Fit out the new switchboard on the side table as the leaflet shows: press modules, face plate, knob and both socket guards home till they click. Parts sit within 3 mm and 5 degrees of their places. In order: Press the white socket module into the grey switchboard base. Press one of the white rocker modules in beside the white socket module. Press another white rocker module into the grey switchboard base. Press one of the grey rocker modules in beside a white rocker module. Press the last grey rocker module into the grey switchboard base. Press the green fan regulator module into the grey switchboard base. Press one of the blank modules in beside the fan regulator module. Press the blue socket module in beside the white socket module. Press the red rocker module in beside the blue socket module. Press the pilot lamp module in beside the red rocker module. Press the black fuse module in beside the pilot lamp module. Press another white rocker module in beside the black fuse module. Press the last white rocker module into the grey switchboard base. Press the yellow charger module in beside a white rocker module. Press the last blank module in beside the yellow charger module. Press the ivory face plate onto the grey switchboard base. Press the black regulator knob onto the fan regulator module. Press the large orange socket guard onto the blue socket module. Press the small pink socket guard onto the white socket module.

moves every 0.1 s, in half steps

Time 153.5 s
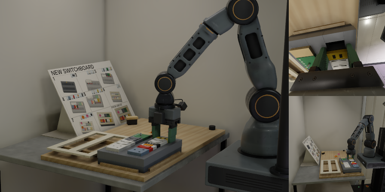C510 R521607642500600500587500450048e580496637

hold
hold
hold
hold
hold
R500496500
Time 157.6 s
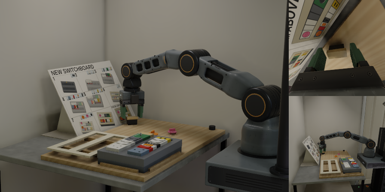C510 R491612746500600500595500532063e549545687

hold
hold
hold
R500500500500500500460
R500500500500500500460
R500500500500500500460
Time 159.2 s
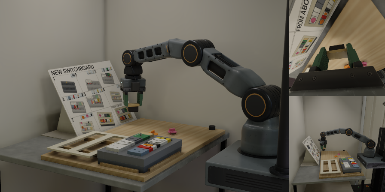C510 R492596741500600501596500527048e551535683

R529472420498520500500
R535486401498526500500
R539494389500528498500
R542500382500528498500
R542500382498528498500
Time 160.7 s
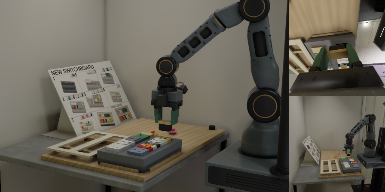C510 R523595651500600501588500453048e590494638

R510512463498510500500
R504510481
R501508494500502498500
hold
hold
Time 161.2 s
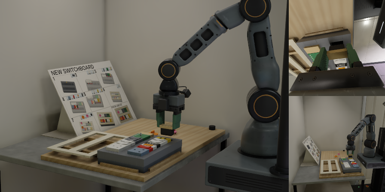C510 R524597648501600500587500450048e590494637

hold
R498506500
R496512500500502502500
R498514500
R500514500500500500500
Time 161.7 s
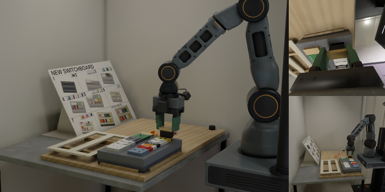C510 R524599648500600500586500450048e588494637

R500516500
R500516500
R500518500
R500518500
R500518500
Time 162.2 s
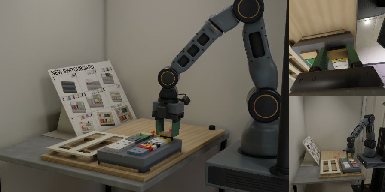C510 R524604648500600500586500450048e585495638

R500518500
R500514500
R500512500
R500514500
R500516500
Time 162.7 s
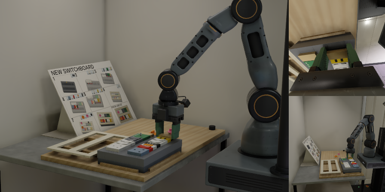C510 R524606648500600500587500450048e583495638

R500520500
R500518500
R500516500
R500520500
R500524502
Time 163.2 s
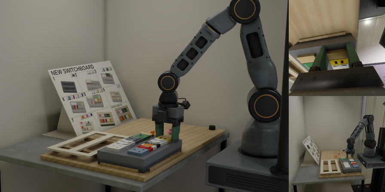C510 R524607648499600500587500450048e582496638

R500526502
R500528502
R500524502
R500514500
R500504500
R500500500
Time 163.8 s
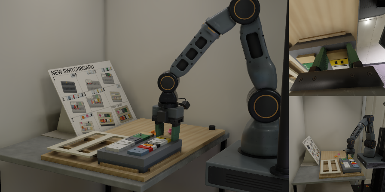C510 R524607648500600500587500450048e582496638

R500498502
hold
hold
R500498502500500500511
hold
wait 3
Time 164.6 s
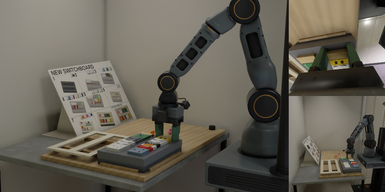C510 R524607648500600500587500450054e582496638

R500498500
hold
hold
R500496500
R502488500
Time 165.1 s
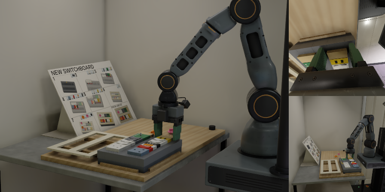C510 R524606648500600500587500450059e582495638

R498476500
R490464501
R472466503
R448480504
R420492505
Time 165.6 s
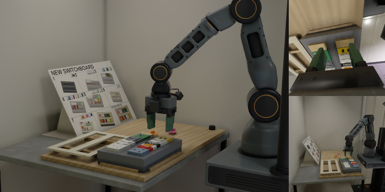C510 R515599648500600500586500450059e583495638

R398496508
R382498510
R376500511
R374502511
R374500511
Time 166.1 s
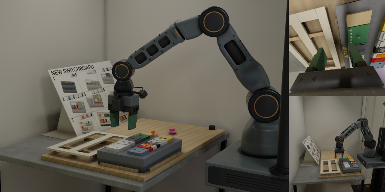C510 R482599652501600500586499450059e559506641

R383504512
R396508510500498502500
R418518508
R444532505
R468534504
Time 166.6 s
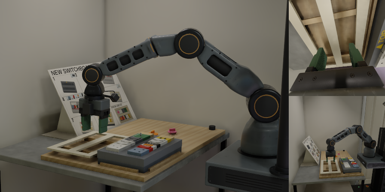C510 R460604654501600500587499450059e540524643

R486526502
R498514500
hold
hold
hold
hold
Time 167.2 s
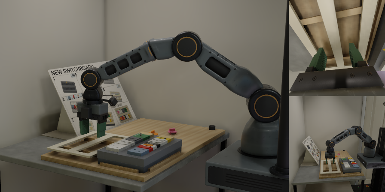C510 R459606654500600500587500450059e538526643

R498510500500502500485
R496518502
R498524502
R500526500
R500526500
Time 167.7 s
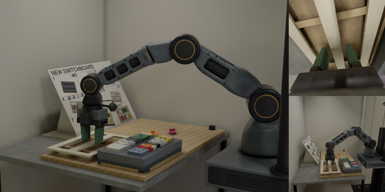C510 R459611654500600500586500450045e536528643

R500520500
hold
R500502500
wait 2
R500500500500500500460
R500500500500500500460
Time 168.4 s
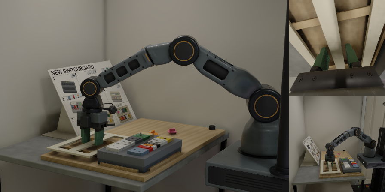C510 R459614654500600500586500450044e536530643

R500500500500500500460
R500500500500500500462
hold
hold
R500498500
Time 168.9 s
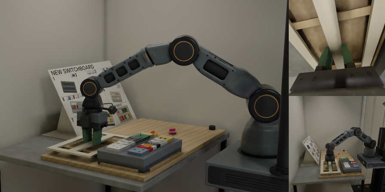C510 R459614654500600500586500450028e536530643

R500490500
R500478500
R502456500
R502440500
R504442500
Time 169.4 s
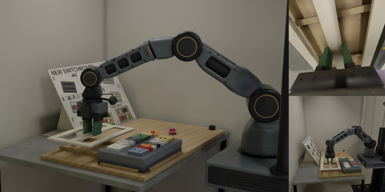C510 R459605654500600500586500450028e538526643

R509454495
R526472485
R545488475
R570496462
R589498451
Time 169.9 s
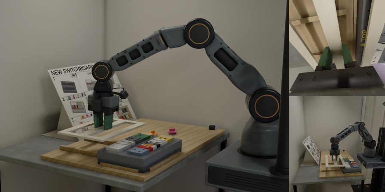C510 R472599647500600500586500450028e547515640

R602498444
R604500441
R598500446
R589500451
R568502462
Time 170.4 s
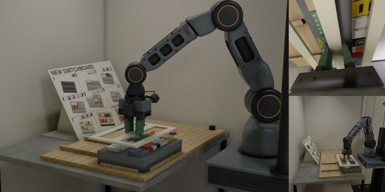C510 R498599632499600500587501450028e567501634

R545504475500498498500
R523504487
R509504495
hold
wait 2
R498500500
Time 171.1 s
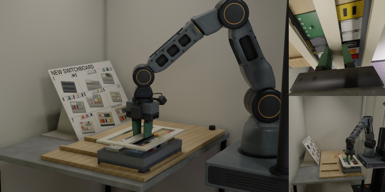C510 R502600629500600500587500451028e571499633

R496502498500502500500
R496506498
R498508500
R500510500
R500512500
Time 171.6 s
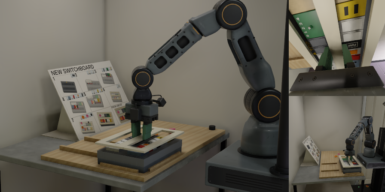C510 R501601629500600500586500450028e569500633

R500510500
R500508500
R500506500
R500504500
hold
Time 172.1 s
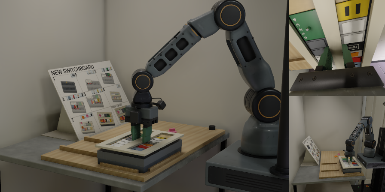C510 R501604629500600500586500450028e568501633

hold
R500502500500500500510
R500502500500500500505
hold
hold
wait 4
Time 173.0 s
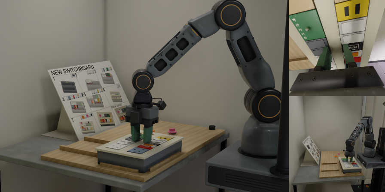C510 R502604629500600500587500450033e568501633

R498502500500500498467
hold
hold
hold
hold
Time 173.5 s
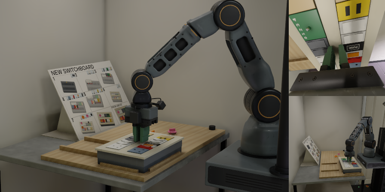C510 R501604629500600500586500450013e568501633

hold
hold
hold
R500502502
R500506502
R500506500
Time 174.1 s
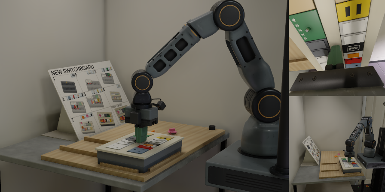C510 R501605629500600500587500450000e567501633

R500506500
R500506500
R500508500
R500512500
R500518500
R500524500
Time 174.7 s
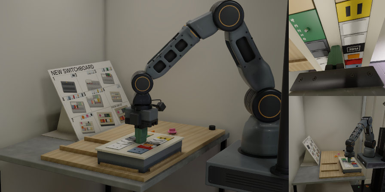C510 R501605629500600500587500450000e566501633

R500530500
R500530500
hold
R500526500
R500516500
R500506500
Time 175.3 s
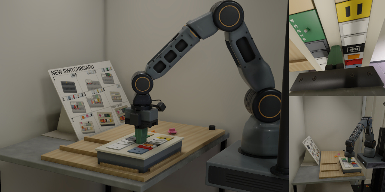C510 R501605629500600500587500450000e566501633

R500494500
R500488500
hold
R500496500
hold
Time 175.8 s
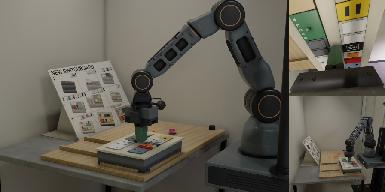C510 R501604629501600500587500450000e568501633

hold
R500494500500500500540
R500488502500500500540
R507480507500500500540
R514476518500500500540
